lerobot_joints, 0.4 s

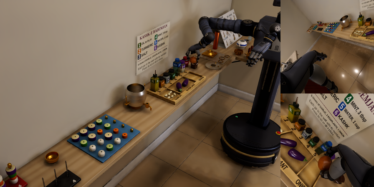R joints 80 82 -81 120 -125 107 -73, 416 -473 189, -8 -3 -100, 26 -97 0, 48, tips 15 13 124, 23 76 126, 6 76 125, -10 43 56, -22 42 51. L joints 86 18 -54 99 60 -101 45, 544 15 368, 0 0 -100, -93 37 0, 96, tips 15 12 123, 21 -106 124, 4 -106 125, -13 -107 122, -28 -104 102. Torso joints 676. Base. Camera 2324 483 1192, -67 -51 -53, -61 79 1
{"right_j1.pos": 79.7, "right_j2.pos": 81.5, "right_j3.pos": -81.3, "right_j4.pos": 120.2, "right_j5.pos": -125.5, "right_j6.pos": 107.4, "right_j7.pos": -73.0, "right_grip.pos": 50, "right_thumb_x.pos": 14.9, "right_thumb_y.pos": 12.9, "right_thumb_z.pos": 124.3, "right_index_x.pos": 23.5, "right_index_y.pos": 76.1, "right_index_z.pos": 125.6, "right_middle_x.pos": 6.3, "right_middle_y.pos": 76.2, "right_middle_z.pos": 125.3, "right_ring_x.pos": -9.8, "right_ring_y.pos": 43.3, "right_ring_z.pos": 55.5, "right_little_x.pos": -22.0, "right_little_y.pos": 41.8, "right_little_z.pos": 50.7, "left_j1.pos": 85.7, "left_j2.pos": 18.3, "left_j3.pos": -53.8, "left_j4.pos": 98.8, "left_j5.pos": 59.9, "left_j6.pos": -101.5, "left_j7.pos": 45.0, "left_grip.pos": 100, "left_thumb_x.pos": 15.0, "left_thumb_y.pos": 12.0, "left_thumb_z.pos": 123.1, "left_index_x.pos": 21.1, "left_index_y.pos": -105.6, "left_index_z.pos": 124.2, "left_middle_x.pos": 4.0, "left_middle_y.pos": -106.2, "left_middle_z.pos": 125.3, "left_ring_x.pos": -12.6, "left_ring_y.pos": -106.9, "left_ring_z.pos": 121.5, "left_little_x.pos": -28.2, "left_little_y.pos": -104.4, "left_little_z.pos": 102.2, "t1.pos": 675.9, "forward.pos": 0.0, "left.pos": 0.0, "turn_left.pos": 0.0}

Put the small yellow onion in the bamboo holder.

{"right_j1.pos": 79.7, "right_j2.pos": 81.3, "right_j3.pos": -81.3, "right_j4.pos": 120.0, "right_j5.pos": -125.5, "right_j6.pos": 107.5, "right_j7.pos": -73.1, "right_grip.pos": 35, "right_thumb_x.pos": 15.2, "right_thumb_y.pos": 25.2, "right_thumb_z.pos": 123.1, "right_index_x.pos": 22.8, "right_index_y.pos": 70.1, "right_index_z.pos": 124.9, "right_middle_x.pos": 6.3, "right_middle_y.pos": 70.2, "right_middle_z.pos": 124.0, "right_ring_x.pos": -9.9, "right_ring_y.pos": 43.5, "right_ring_z.pos": 55.4, "right_little_x.pos": -21.4, "right_little_y.pos": 41.3, "right_little_z.pos": 51.0, "left_j1.pos": 85.7, "left_j2.pos": 18.3, "left_j3.pos": -53.8, "left_j4.pos": 98.5, "left_j5.pos": 59.9, "left_j6.pos": -101.3, "left_j7.pos": 44.8, "left_grip.pos": 100, "left_thumb_x.pos": 15.0, "left_thumb_y.pos": 12.0, "left_thumb_z.pos": 123.1, "left_index_x.pos": 21.1, "left_index_y.pos": -105.6, "left_index_z.pos": 124.2, "left_middle_x.pos": 4.0, "left_middle_y.pos": -106.2, "left_middle_z.pos": 125.3, "left_ring_x.pos": -12.6, "left_ring_y.pos": -106.9, "left_ring_z.pos": 121.5, "left_little_x.pos": -28.2, "left_little_y.pos": -104.4, "left_little_z.pos": 102.2, "t1.pos": 676.0, "forward.pos": -27.4, "left.pos": 0.0, "turn_left.pos": 0.0}
